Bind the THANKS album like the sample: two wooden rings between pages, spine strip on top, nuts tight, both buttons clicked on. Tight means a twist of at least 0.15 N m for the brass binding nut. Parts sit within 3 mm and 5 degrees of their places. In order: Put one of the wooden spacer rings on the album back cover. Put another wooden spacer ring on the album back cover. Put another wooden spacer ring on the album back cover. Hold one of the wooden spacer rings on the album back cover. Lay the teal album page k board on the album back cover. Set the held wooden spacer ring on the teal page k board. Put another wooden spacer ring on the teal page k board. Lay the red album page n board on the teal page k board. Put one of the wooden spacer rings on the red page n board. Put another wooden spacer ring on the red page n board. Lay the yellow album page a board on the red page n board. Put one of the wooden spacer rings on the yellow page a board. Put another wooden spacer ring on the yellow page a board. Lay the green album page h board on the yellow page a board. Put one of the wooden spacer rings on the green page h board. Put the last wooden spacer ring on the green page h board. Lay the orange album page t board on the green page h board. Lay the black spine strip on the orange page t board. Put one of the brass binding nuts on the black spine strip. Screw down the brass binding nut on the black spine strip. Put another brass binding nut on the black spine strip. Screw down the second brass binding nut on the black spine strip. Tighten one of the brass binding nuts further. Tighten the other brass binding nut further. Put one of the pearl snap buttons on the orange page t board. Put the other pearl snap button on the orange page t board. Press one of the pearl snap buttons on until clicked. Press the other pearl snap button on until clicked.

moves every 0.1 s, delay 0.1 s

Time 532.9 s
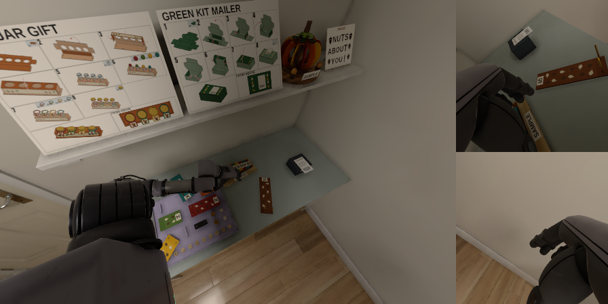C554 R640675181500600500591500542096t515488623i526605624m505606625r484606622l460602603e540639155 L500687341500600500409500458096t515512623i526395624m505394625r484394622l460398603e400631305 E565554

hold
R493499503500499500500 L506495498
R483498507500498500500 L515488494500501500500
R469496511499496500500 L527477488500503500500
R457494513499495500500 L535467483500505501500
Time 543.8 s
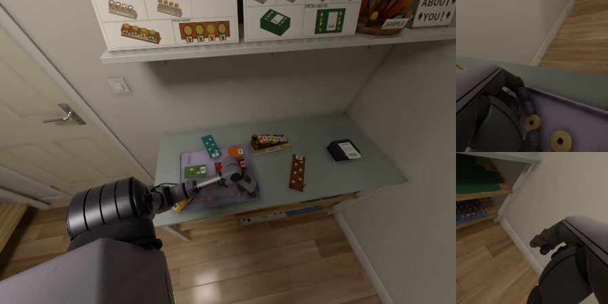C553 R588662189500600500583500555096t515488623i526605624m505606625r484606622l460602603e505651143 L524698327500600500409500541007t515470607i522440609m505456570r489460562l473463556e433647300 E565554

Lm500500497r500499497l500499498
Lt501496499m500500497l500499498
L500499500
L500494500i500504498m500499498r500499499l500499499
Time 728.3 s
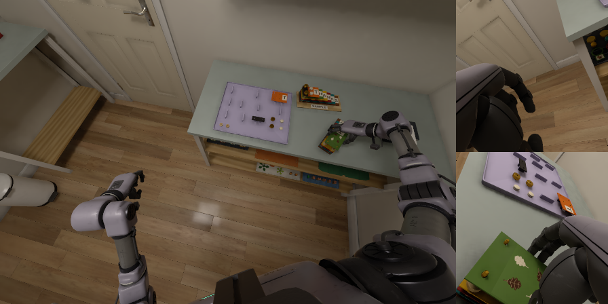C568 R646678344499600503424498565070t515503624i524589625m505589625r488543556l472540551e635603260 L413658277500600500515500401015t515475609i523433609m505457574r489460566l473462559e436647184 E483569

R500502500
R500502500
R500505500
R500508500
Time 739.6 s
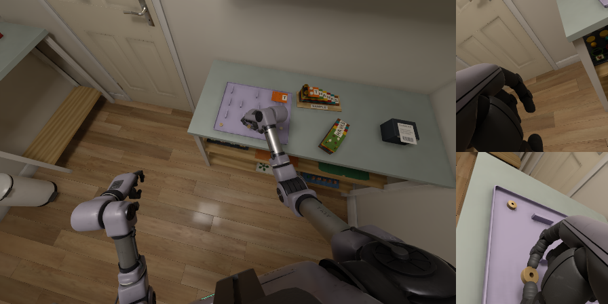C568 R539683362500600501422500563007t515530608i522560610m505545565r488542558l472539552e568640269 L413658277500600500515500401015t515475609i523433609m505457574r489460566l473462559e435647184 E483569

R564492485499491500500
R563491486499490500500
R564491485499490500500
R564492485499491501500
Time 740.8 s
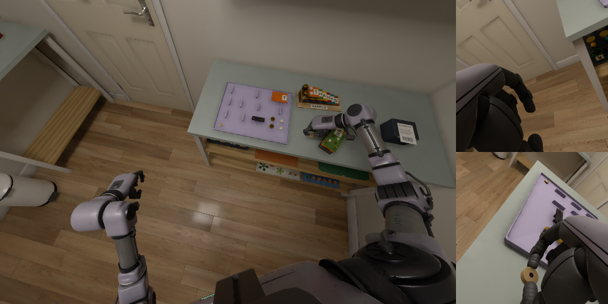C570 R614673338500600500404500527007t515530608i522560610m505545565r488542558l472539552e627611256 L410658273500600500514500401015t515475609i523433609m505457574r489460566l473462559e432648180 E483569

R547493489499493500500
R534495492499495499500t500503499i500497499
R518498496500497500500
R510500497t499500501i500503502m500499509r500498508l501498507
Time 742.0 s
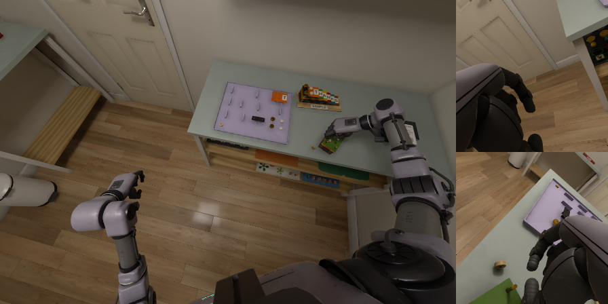C568 R633670340500600500402500519001t515535608i522558610m505543574r489540566l473537559e632605264 L413658277500600500515500401015t515475609i523433609m505457574r489460566l473462559e436647184 E483569

R500491500t500498500i500502500
R500484500t500495500i500505500
R501485500t500492500i501508500
R500493500t500492500i501508500
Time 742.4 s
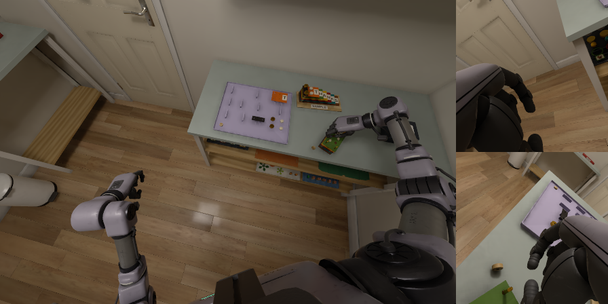C568 R633666340500600500402500519008t515530608i522563610m505543574r489540566l473537559e635602263 L414658277500600500515500401015t515475609i523433609m505457574r489460566l473462559e436647184 E483569

hold
hold
Ri500501500
hold
B499501500
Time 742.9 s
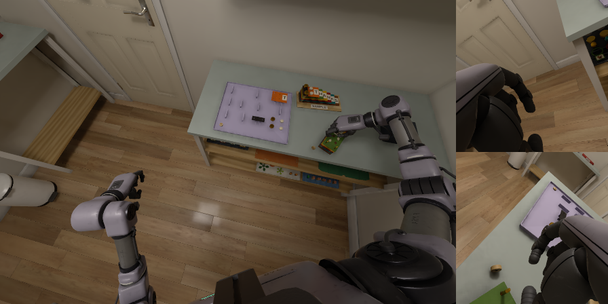C568 R633666340500600500402500519016t515525608i523568610m505543574r489540566l473537559e635601263 L413658277500600500515500401015t515475609i523433609m505457574r489460566l473462559e436647184 E483569

B492504500
B482510500
B475514499
B478513499
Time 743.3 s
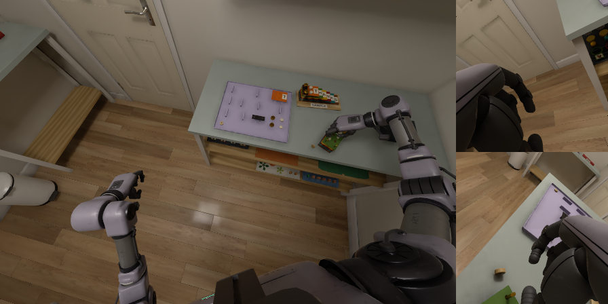C569 R633667333500600500402500519016t515525608i523568610m505543574r489540566l473537559e635603257 L414659271500600500515500401015t515475609i523433609m505457574r489460566l473462559e436648178 E483569

hold
R501497504
hold
hold
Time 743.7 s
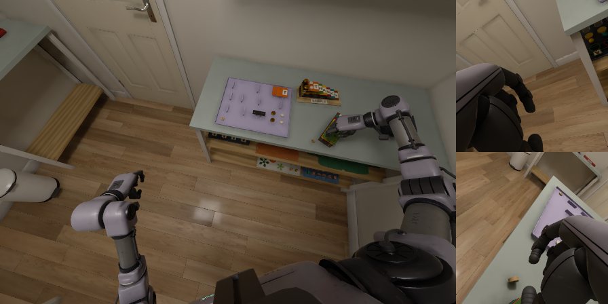C569 R634667329500600501402500520016t515525608i523568610m505543574r489540566l473537559e636603252 L414660269500600500514500401015t515475609i523433609m505457574r489460566l473462559e435649175 E483569

hold
hold
hold
hold
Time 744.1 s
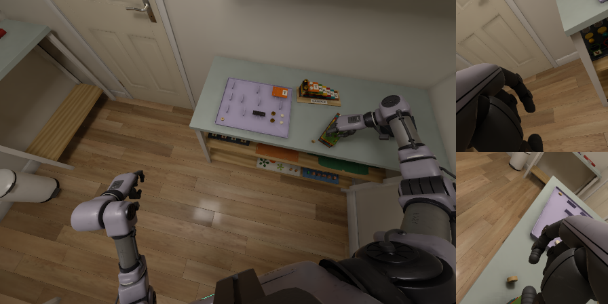C569 R635670339500600500402500519016t515525608i523568610m505543574r489540566l473537559e637606262 L416662276500600500515500401015t515475609i523433609m505457574r489460566l473462559e438652183 E483569

R497505503500505500500i500499500
R495510506500511500500
R491516510500518500500
R489519512500523500500
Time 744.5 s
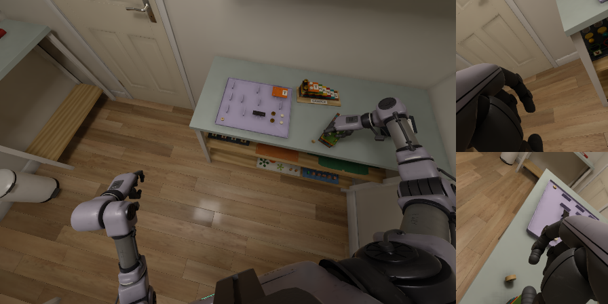C569 R633673341500600500405500533016t515525608i523568610m505543574r489540566l473537559e637607260 L416662276500600500515500401015t515475609i523433609m505457574r489460566l473462559e438652183 E483569

R487523514500526500500
R487524515500527500500
R488523515501526500500
R489521514501524500500
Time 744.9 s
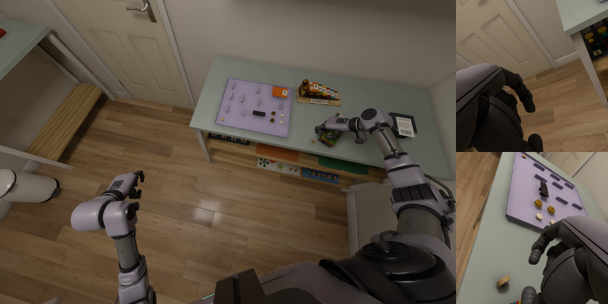C569 R628683347499600499424500565016t515525608i523567610m505543574r489540566l473537559e635614257 L416662276500600500515500401015t515475609i523433609m505457574r489460566l473462559e438652184 E483569

R492519510501517499500
R494517507500511499500
R497510503500506500500
hold
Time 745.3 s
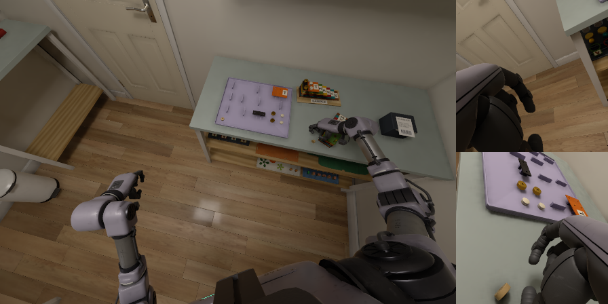C569 R626689350499600500437500578016t515525608i523567610m505543574r489540566l473537559e631620256 L416662276500600500515500401015t515475609i523433609m505457574r489460566l473462559e438652184 E483569

hold
R500500500
R500502500
R499507501
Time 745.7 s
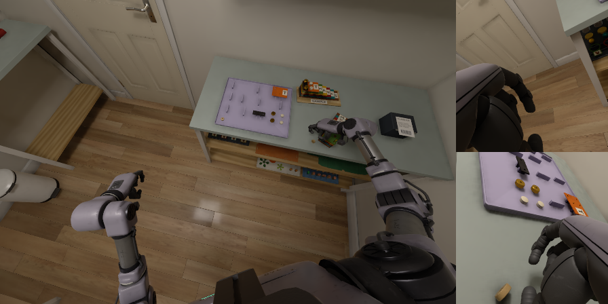C569 R626690350500600500437500578016t515525608i523567610m505543574r489540566l473537559e631620255 L416662276500600500515500401015t515475609i523433609m505457574r489460566l473462559e438652183 E483569

R499514501
R498517501
R498517501
R497511499
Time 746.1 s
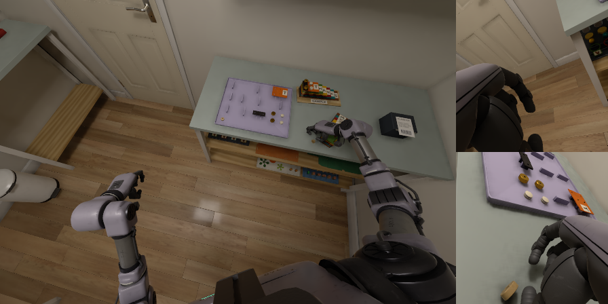C569 R625696350499600500437500578016t515525608i523567610m505543574r489540566l473537559e627624257 L416662276500600500515500401015t515475609i523433609m505457574r489460566l473462559e438652183 E483569

R495505498
R495501497
R495500497
R495500497
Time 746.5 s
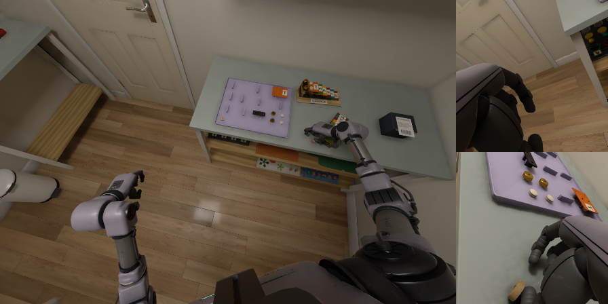C569 R623697349500600500437500578016t515525608i523567610m505543574r489540566l473537559e627625256 L416662276500600500515500401015t515475609i523433609m505457574r489460566l473462559e438652183 E483569

R496498498
R497494499
R499489498500498500500
R500490496500493500500
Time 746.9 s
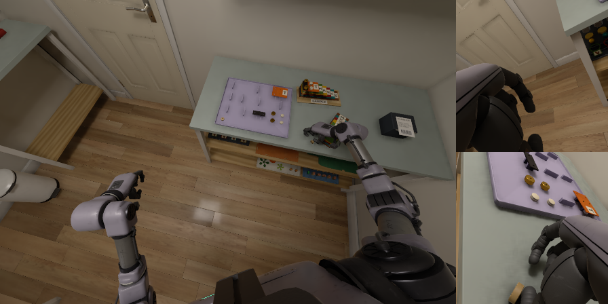C569 R622695348500600500436500577016t515525608i523567610m505543574r489540566l473537559e629624254 L416662276500600500515500401015t515475609i523433609m505457574r489460566l473462559e438652183 E483569

R500493493500489500500
R500494491500485500500
R501494490500483500500
R501494491500484500500
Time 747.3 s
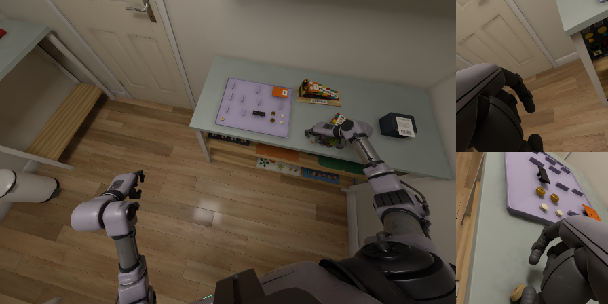C569 R622692345500600500422500563016t515525608i523567610m505543574r489540566l473537559e631621255 L416662276500600500515500401015t515475609i523433609m505457574r489460566l473462559e438652183 E483569

R501495493500488500500
R500498495
hold
hold
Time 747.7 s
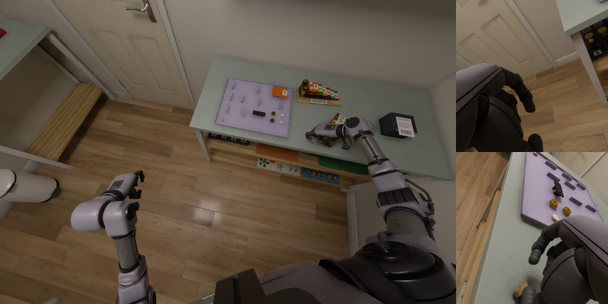C569 R622691343500600500416500555016t515525608i523567610m505543574r489540566l473537559e632619256 L416662276500600500515500401015t515475609i523433609m505457574r489460566l473462559e438652183 E483569

hold
R501502507500505500500
R502504514500510500500
R502506517500512500500
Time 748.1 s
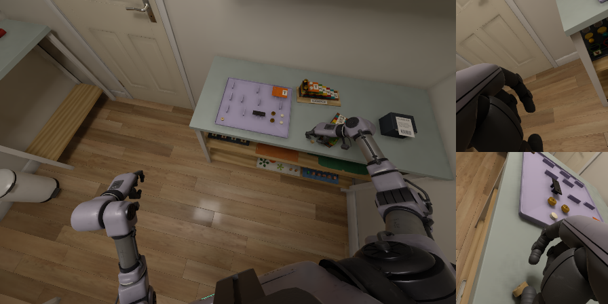C569 R623692346500600500421500562016t515525608i523567610m505543574r489540566l473537559e630621257 L416662276500600500515500401015t515475609i523433609m505457574r489460566l473462559e438652183 E483569

R502508515500511500500
R502512508500507500500
R501515503
R498511499
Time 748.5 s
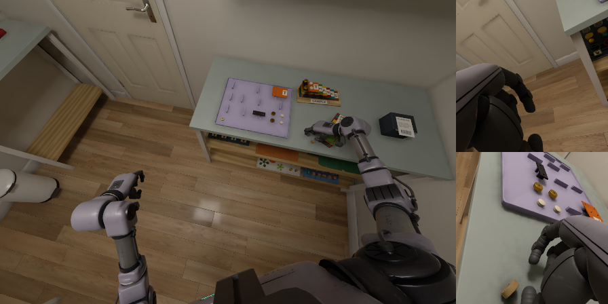C569 R623696349500600500427500568016t515525608i523567610m505543574r489540566l473537559e625624260 L416662276500600500515500401015t515475609i523433609m505457574r489460566l473462559e438652183 E483569

R497505498
R497499497
R497497497
R497497498
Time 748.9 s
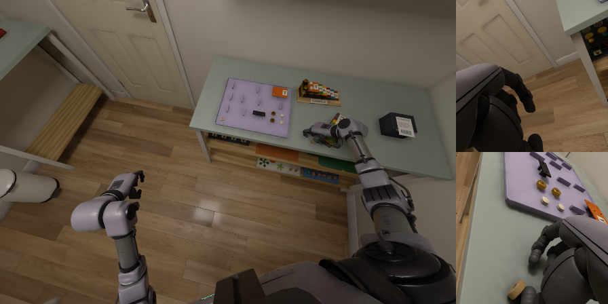C569 R622697348500600500427500568016t515525608i523567610m505543574r489540566l473537559e626625258 L416662276500600500515500401015t515475609i523433609m505457574r489460566l473462559e438652183 E483569

R496497498
R496498497
R496498497
R496499497
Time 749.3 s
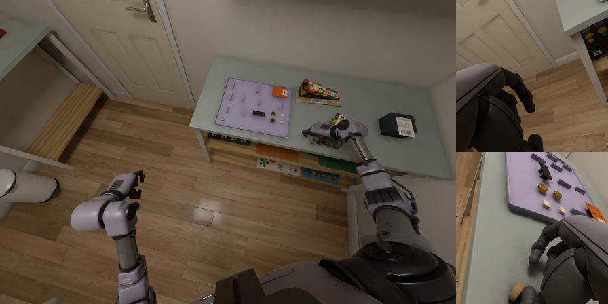C569 R620696347500600500427500568016t515525608i523567610m505543574r489540566l473537559e627624256 L416662276500600500515500401015t515475609i523433609m505457574r489460566l473462559e438652183 E483569

R496498497
R496496497
R498492497500499500500
R500491495500495500500
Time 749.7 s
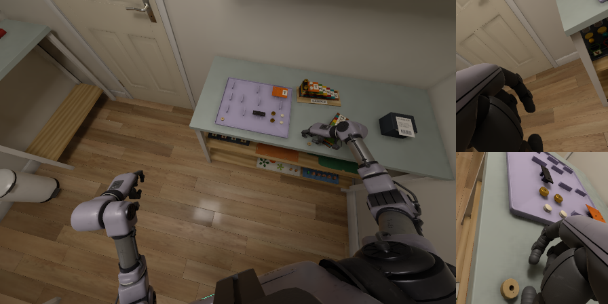C569 R619694346500600500426500568016t515525608i523567610m505543574r489540566l473537559e629623255 L416662276500600500515500401015t515475609i523433609m505457574r489460566l473462559e438652183 E483569

R503491491500490500500
R504492489500488500500
R505494489500489500500
R503497493500493501500
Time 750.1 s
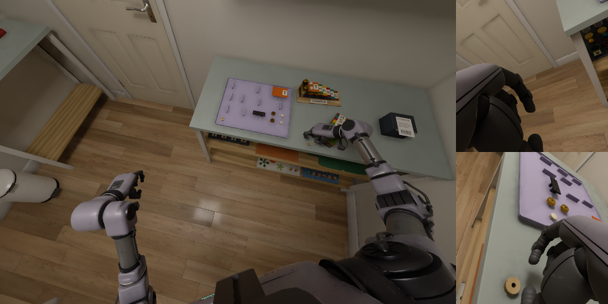C569 R620691342501600500417500556016t515525608i523567610m505543574r489540566l473537559e632619254 L416662276500600500515500401015t515475609i523433609m505457574r489460566l473462559e438652183 E483569

R501499497500497501500
hold
R500500500
R500502500
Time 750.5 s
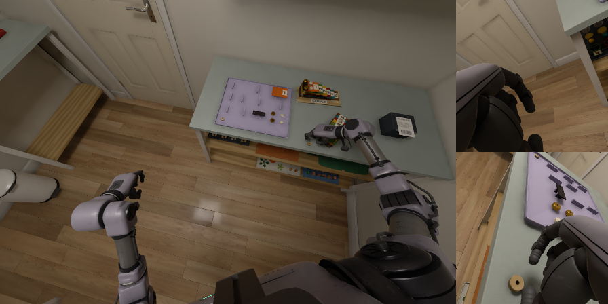C569 R621691341500600500416500554016t515525608i523567610m505543574r489540566l473537559e633619254 L416662276500600500515500401015t515475609i523433609m505457574r489460566l473462559e438652183 E483569

R499512501
R498522501
R497523500
R499516500
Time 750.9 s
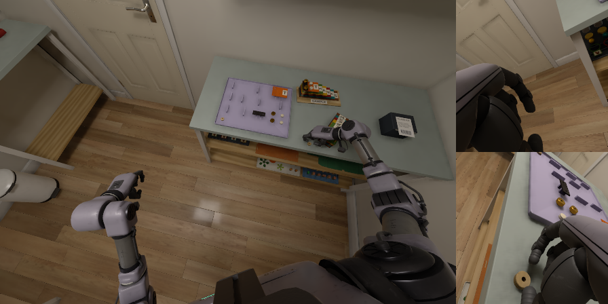C569 R620697342499600500416499554016t515525608i523567610m505543574r489540566l473537559e628623256 L416662276500600500515500401015t515475609i523433609m505457574r489460566l473462559e438652183 E483569

R501508500
hold
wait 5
R500500499
hold
